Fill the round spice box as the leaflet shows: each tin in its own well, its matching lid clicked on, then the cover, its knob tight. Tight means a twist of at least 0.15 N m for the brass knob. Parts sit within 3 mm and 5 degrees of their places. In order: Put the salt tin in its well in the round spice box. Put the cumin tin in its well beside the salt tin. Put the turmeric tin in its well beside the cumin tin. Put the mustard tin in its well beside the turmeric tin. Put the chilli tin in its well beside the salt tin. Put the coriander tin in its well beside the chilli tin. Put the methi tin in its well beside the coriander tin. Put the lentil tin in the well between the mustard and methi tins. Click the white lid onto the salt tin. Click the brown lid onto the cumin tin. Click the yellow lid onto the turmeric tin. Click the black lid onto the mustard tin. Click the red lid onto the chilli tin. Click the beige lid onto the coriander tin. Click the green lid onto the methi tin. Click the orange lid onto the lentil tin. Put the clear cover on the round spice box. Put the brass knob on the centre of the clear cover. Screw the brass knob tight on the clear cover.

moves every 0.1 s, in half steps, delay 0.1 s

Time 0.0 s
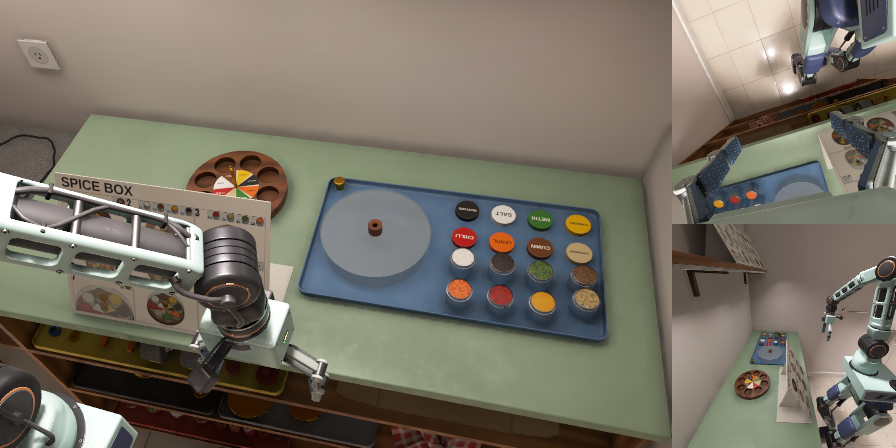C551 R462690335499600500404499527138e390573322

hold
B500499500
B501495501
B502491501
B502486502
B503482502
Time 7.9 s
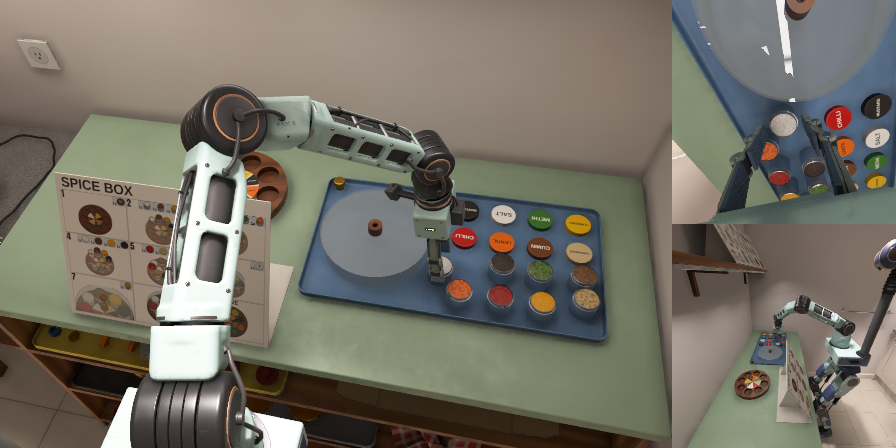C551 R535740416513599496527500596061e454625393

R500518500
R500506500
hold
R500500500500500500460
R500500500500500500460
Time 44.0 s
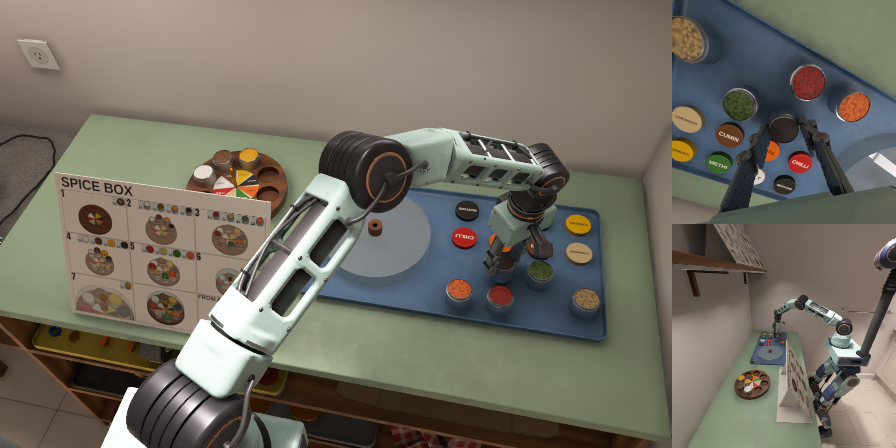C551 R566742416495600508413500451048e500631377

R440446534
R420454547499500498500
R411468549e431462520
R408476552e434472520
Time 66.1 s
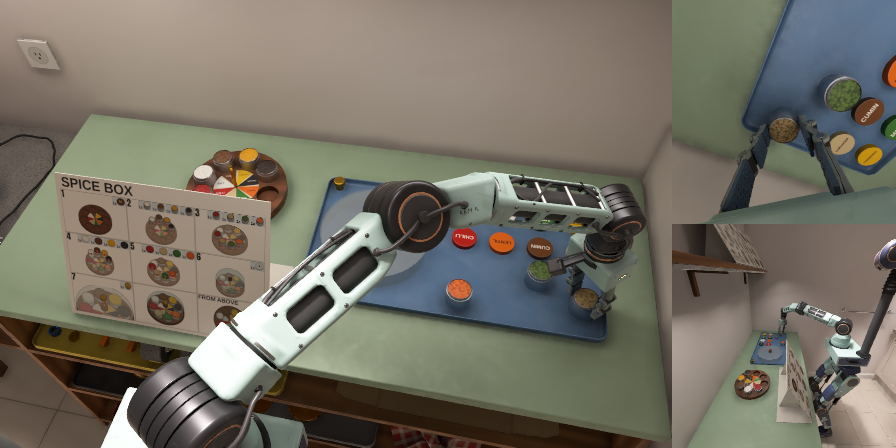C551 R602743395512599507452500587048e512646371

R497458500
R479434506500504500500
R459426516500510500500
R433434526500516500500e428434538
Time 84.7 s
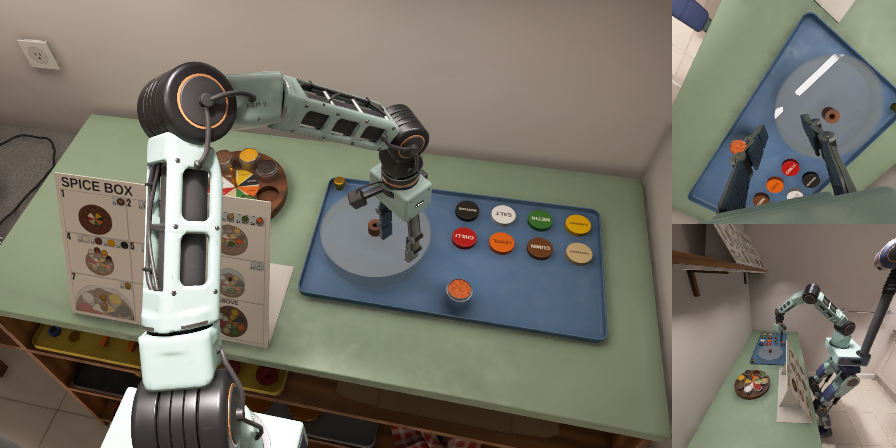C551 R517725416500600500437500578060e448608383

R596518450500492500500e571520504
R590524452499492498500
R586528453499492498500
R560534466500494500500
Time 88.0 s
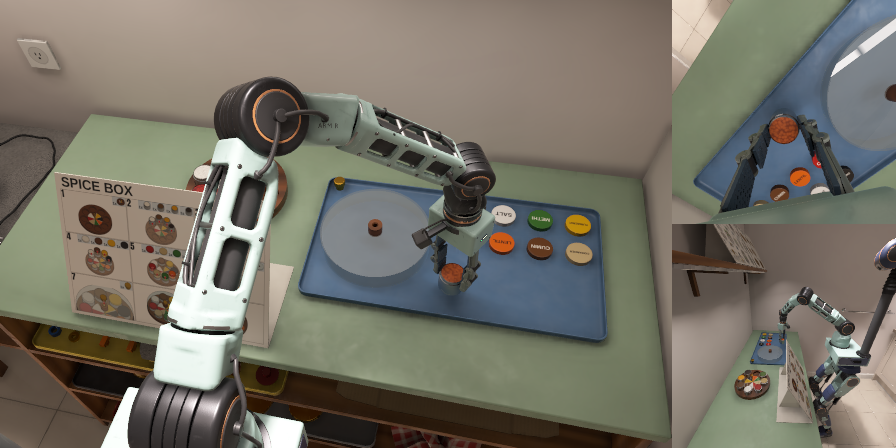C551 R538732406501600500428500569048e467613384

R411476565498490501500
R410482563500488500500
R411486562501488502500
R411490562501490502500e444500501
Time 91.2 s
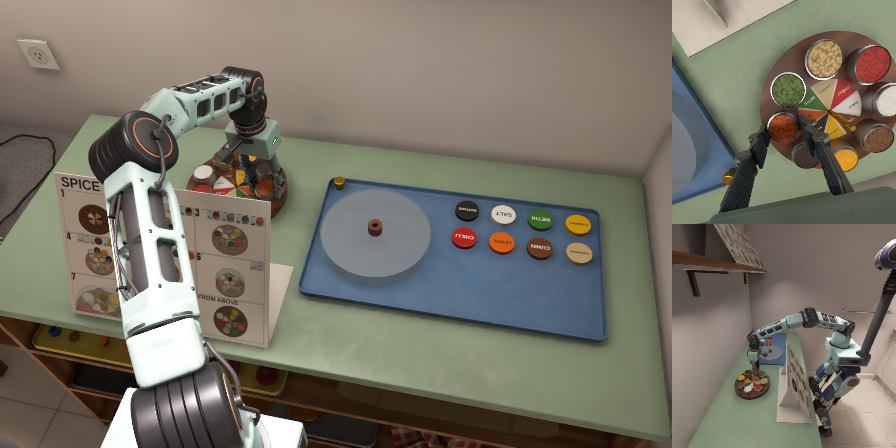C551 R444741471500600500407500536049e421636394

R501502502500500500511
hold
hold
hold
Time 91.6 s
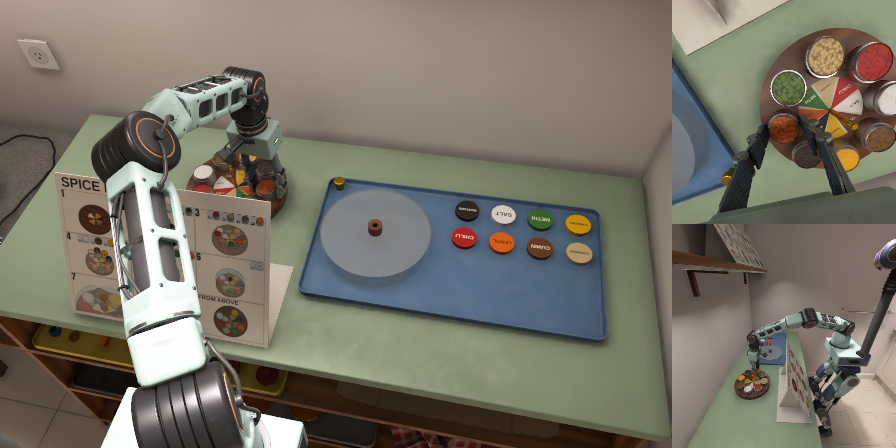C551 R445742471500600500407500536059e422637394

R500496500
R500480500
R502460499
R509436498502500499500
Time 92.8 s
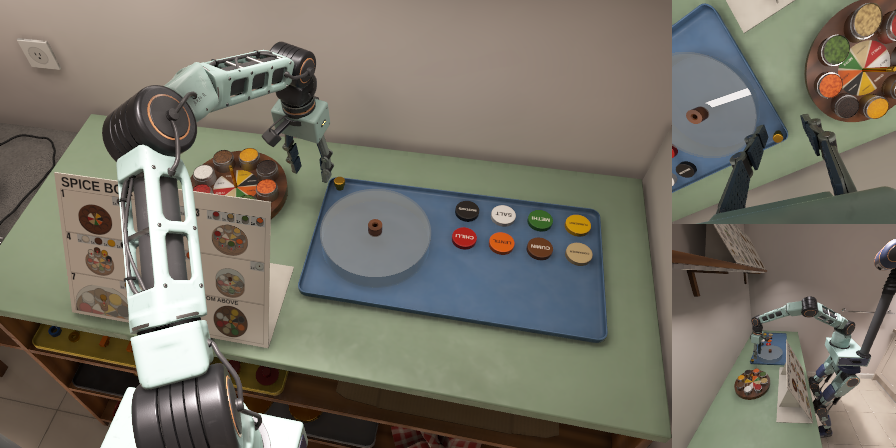C551 R474725467502600506410500543060e432623391

R605502484505506496500e546502506
R604504485505506496500e546506506
R602506486507508496500e551508505
R604506485507508496500
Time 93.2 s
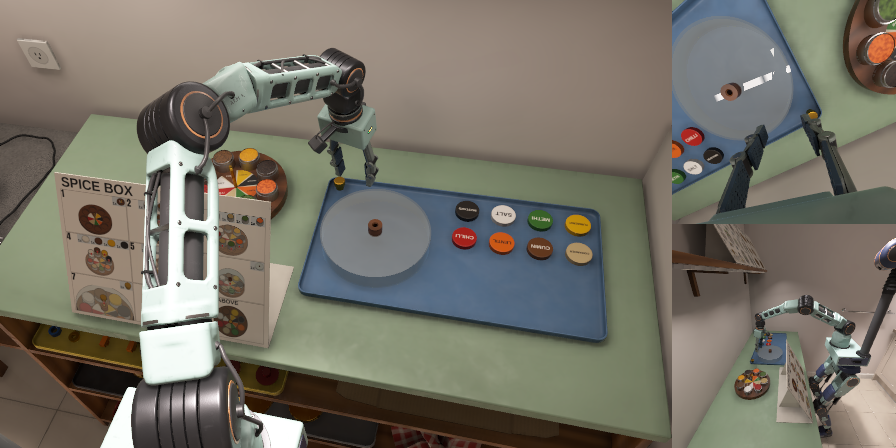C551 R497725464505599510412500548060e443623392

R605506484506508495500
R604508485505508496500
R605510487505508496500
R605512487506508495500
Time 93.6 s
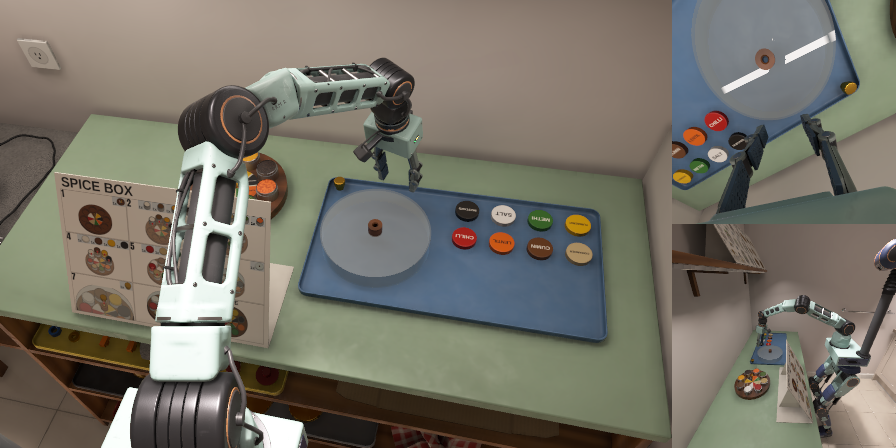C551 R520727461509599514415500553060e456626393

R604512485506508495500e557528500
R604514485506508495500
R602518486506508495500
R601520485506508495500
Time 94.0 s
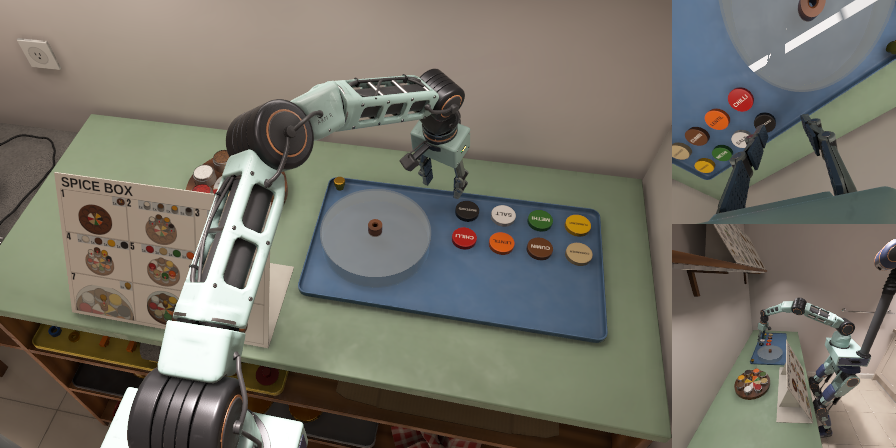C551 R543730457512598517419500558060e470632393

R602522486506508495500
R598530487506508495500
R588536488506508495500
R561538492506506495500
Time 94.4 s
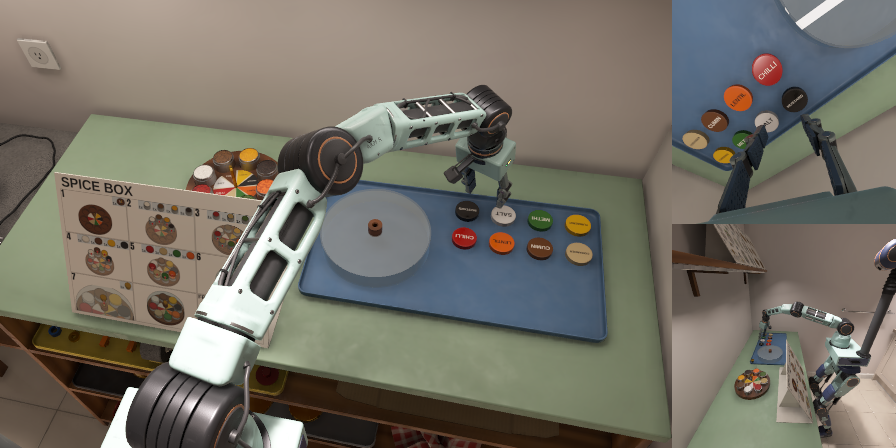C551 R563734455516597519422500562060e487643390

R532536498
R511522501
hold
hold
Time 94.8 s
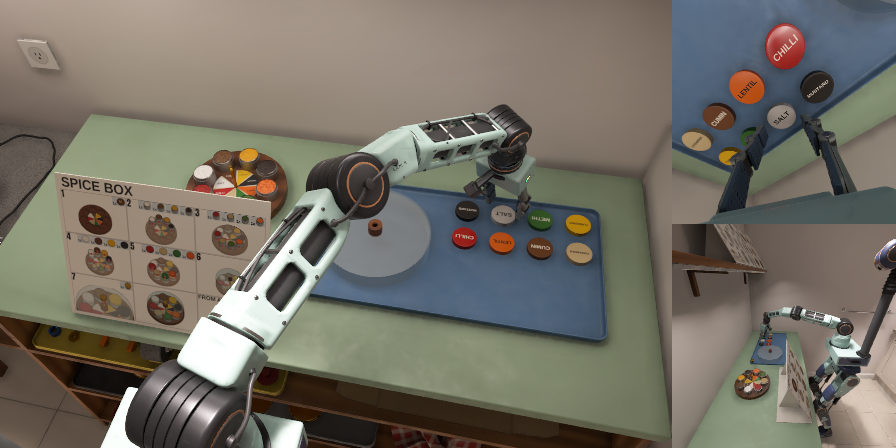C551 R574742453519596521424500565060e494651387

hold
R500512500
R500524500
R500530500
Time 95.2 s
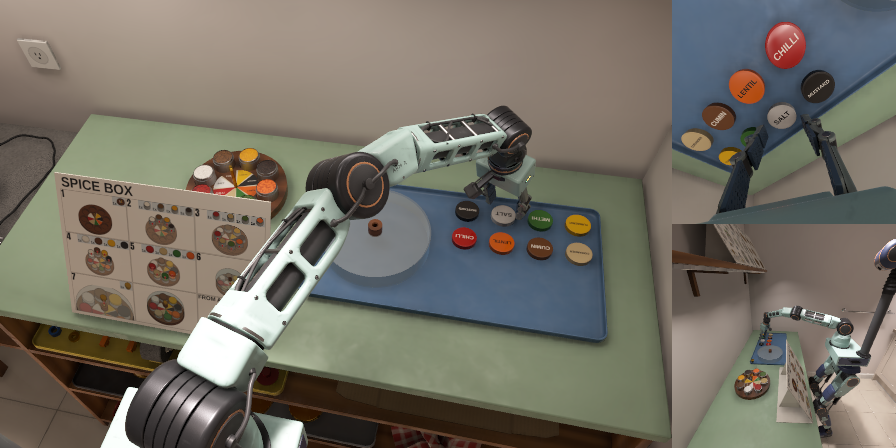C551 R574743453519596522424500565060e494651387

R501524502
R500514500
hold
hold
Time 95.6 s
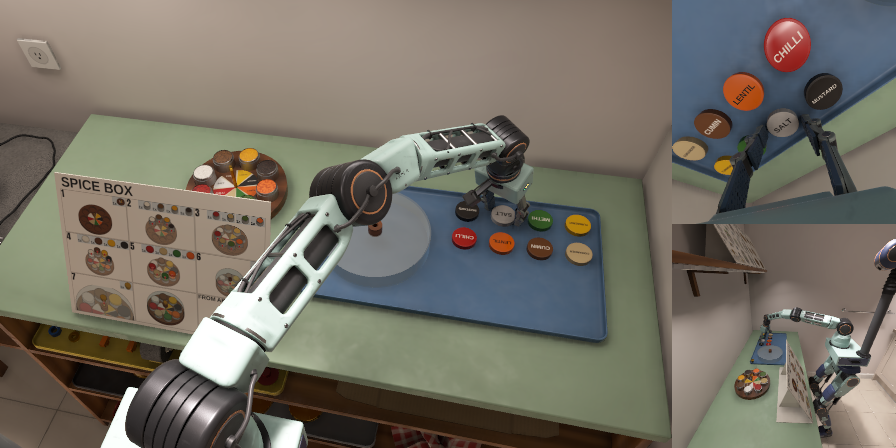C551 R575748453519596522424501565060e494654387

R500500500500500500460
R500500500500500500460
R500500500500500500460
R500500500500500500460
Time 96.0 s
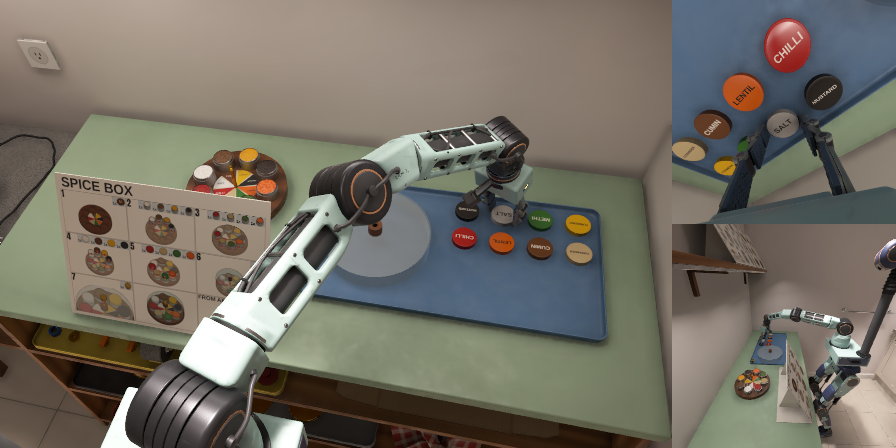C551 R575748453519596522424500565051e494654387

R500502500500500500490
R500500500500500500490
R500500500500500500490
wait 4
R500480500e494490502
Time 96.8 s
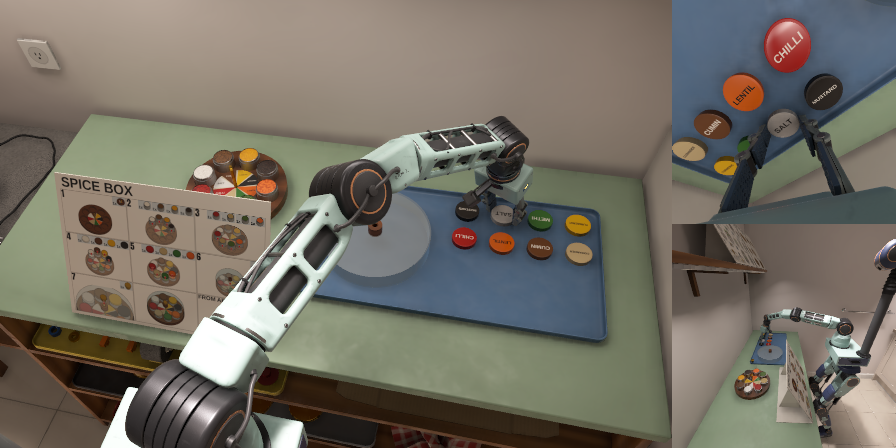C551 R575748453519596522424500565051e494654387

R497456500e488474504
R484428503e474448506
R468412505e462430508
R446408510e444422510
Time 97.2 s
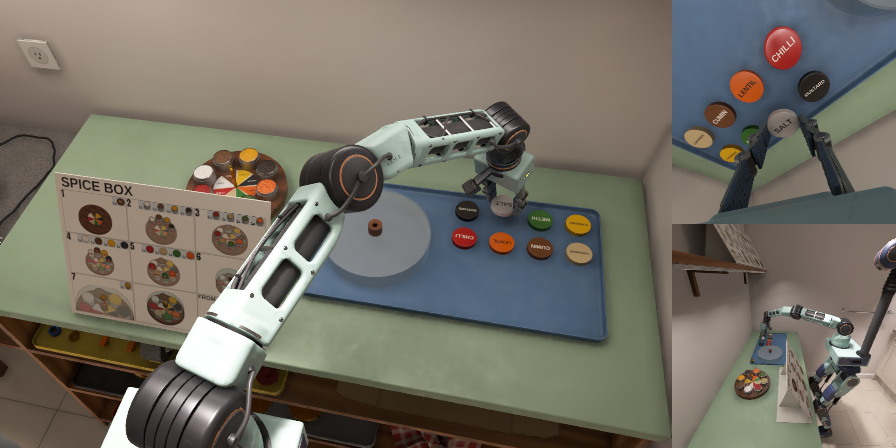C551 R573740453519596522424500565051e491648388

R430418513e435426509
R417432516e425434509
R409444515e420442506
R406454517e422448502
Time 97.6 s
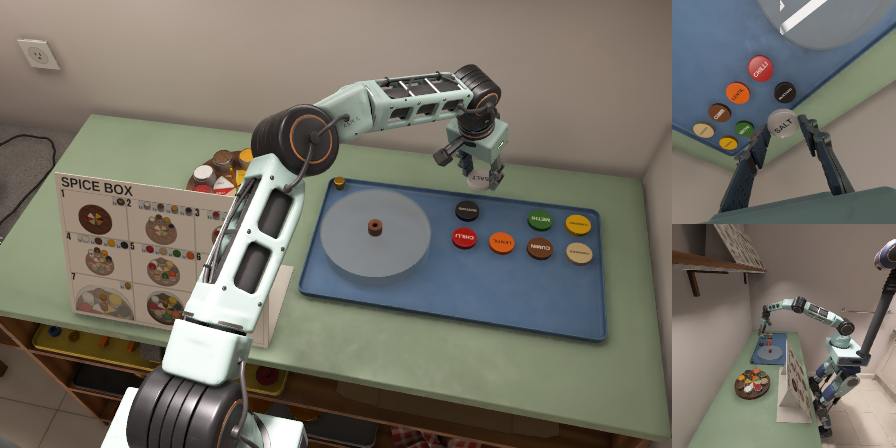C551 R556720456520595523424500565051e477631390

R401458518e422454499
R399466518e422460496
R397472519e422468494
R396474521501500502500e424472492
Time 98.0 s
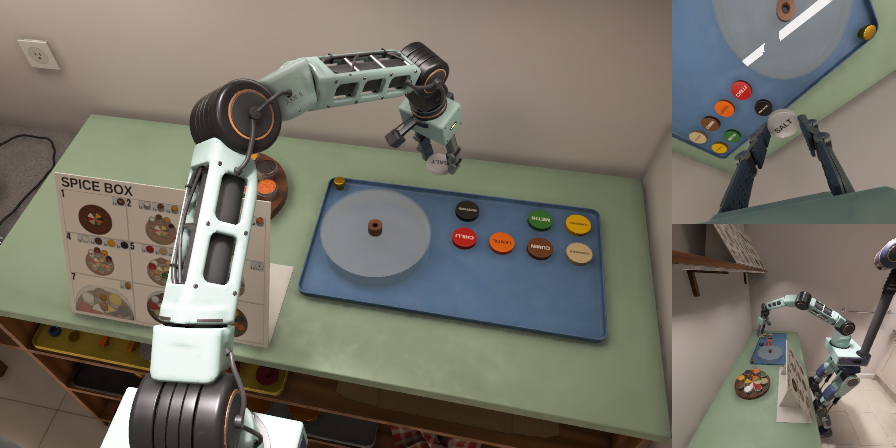C551 R535712460520596522424500565051e460620390

R396478521e427476490
R393482520
R396486518
R394488519
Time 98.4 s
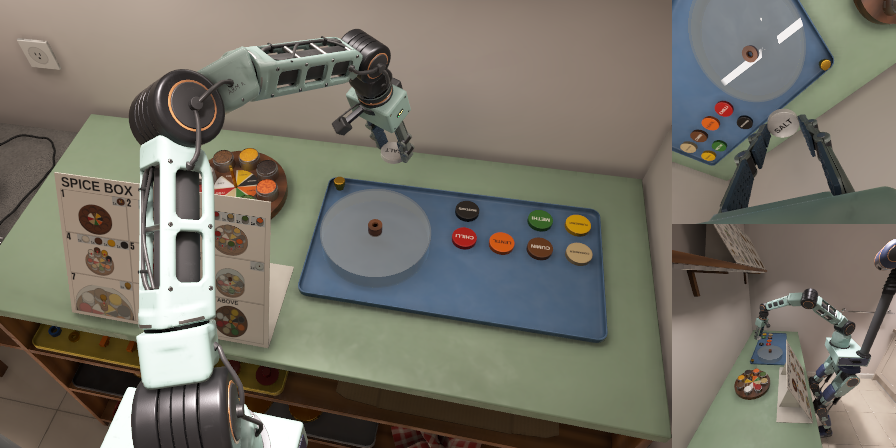C551 R512707464519595523424500565051e443614387

R391492522
R393494520
R396496521e437506489
R394498519e437510489
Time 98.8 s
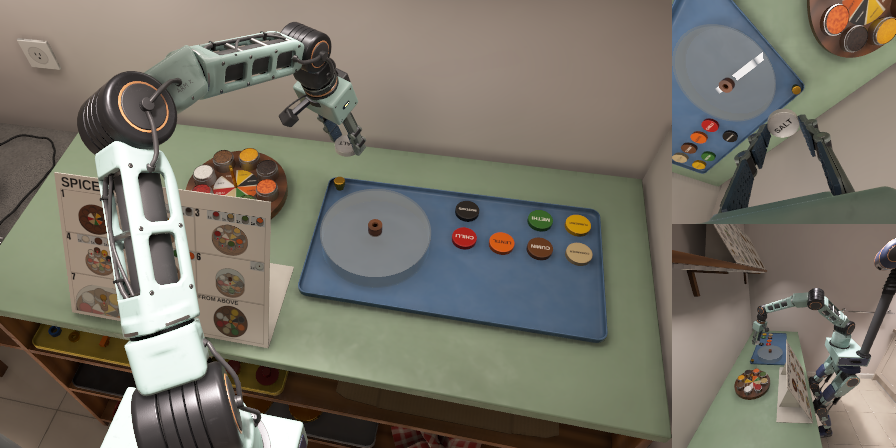C551 R491706468519595522424500565051e429612384

R393502520e443512487
R394504519e449514488
R393506520e450516489
R393510520e451520491
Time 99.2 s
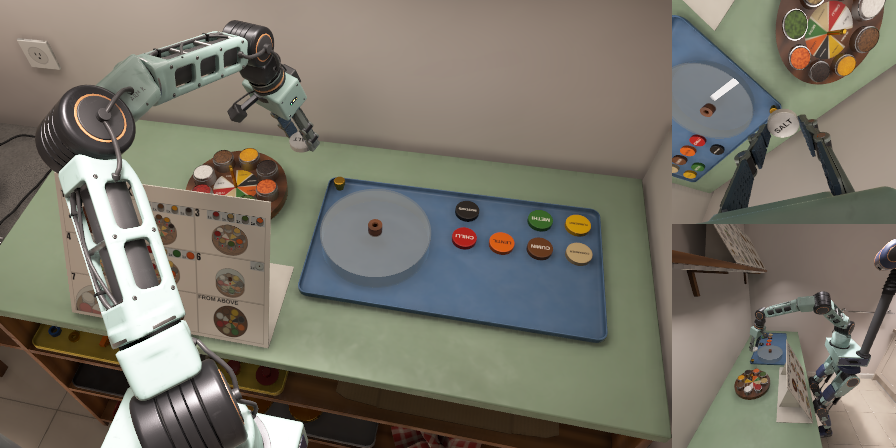C551 R465706473519596522424500565051e416615381

R394514519e455524493
R397516519e458526493
R394518519e461530496
R397524519e465536498
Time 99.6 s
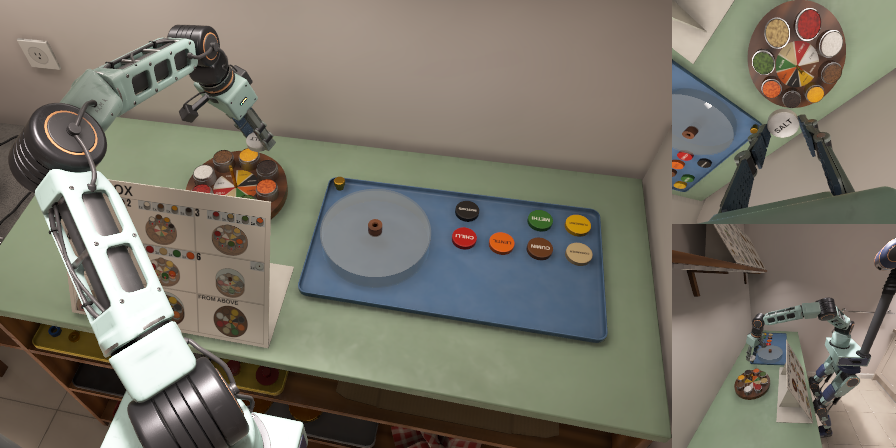C551 R442709477520596522424501565051e406620380

R397530519e469540500
R400538520501500502500e471544503
R406544517e474550506
R415558515
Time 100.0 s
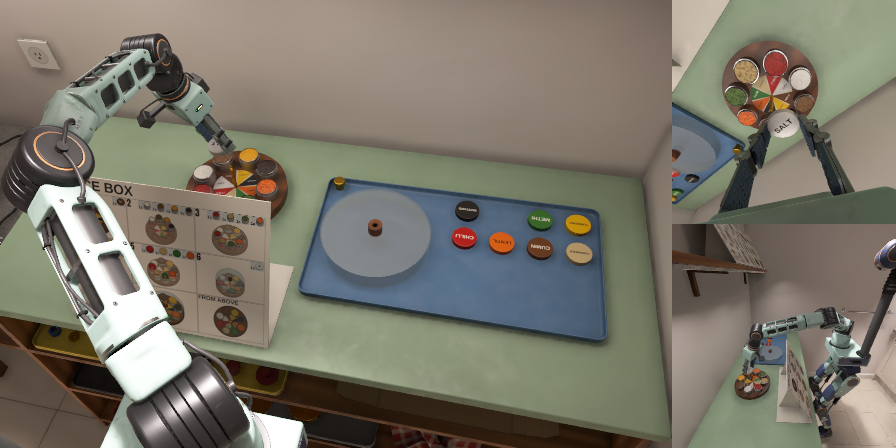C551 R419716481520596522425501566051e398629380

R429566514
R455564508
R483550504
R496526501
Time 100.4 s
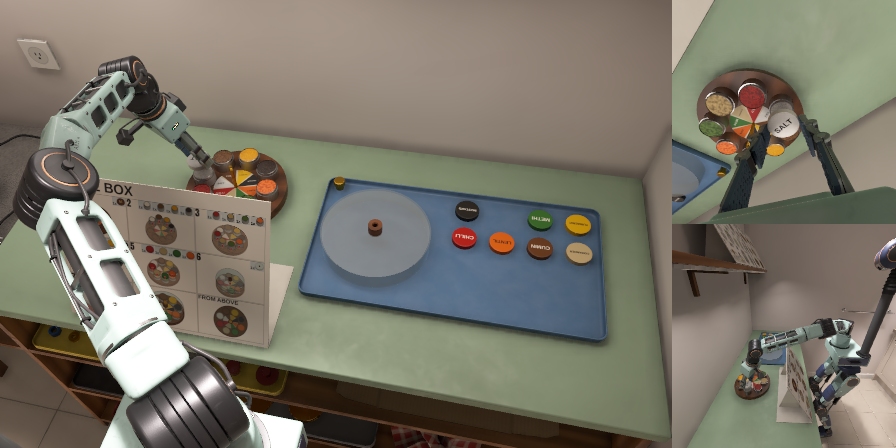C551 R406729483520596522425501566051e395641383

hold
hold
R502500499
R502504499
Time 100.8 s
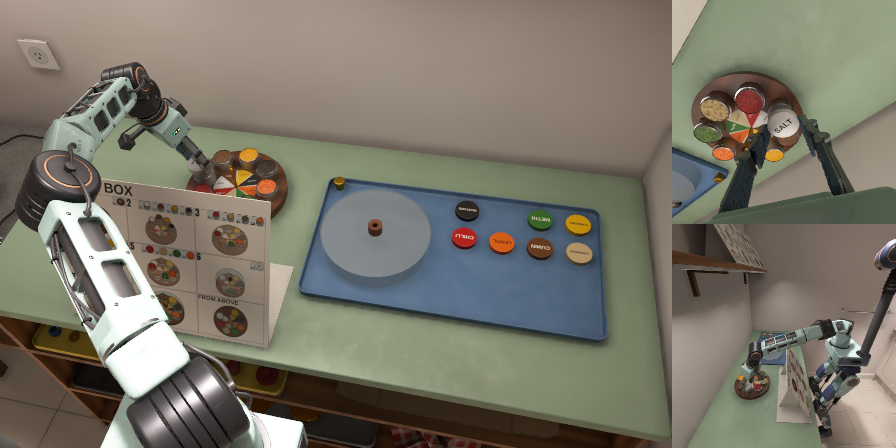C551 R406731484519596522424500565051e395643383

R504514499
R507526499
R506530501
R503530500
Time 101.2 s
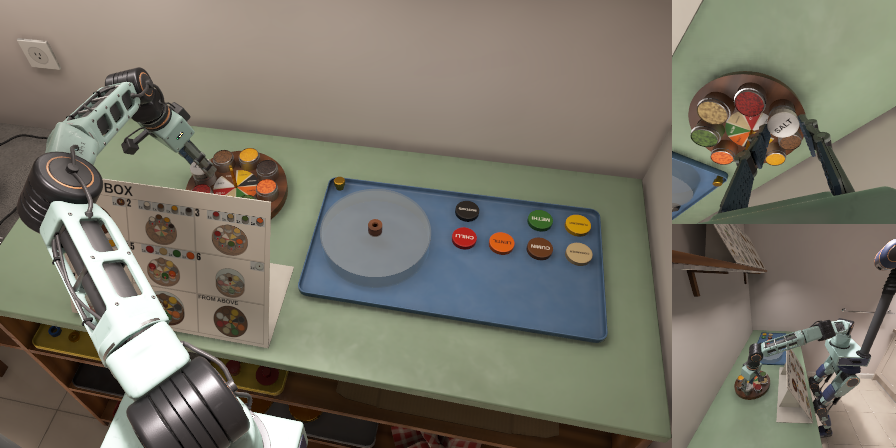C551 R407735483519596522424500565051e395644383

R501526502
R501526502
R501528502
hold
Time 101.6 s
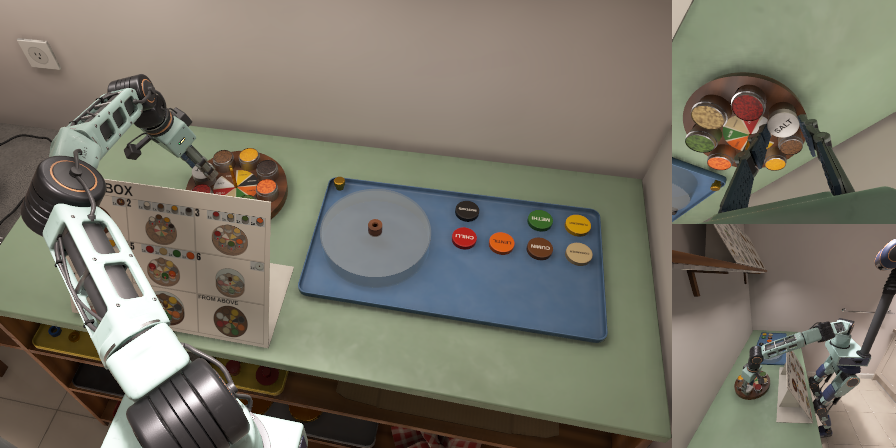C551 R407737484520595523424500565051e395646384

hold
hold
R501510502
R500504500
R500502500
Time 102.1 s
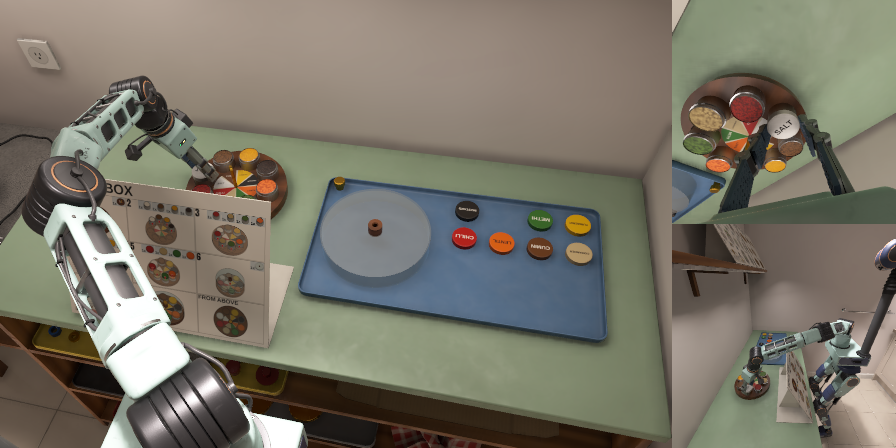C551 R407738484519595523424500566051e395647384

R500502500500500500510
R500502500500500500509
hold
hold
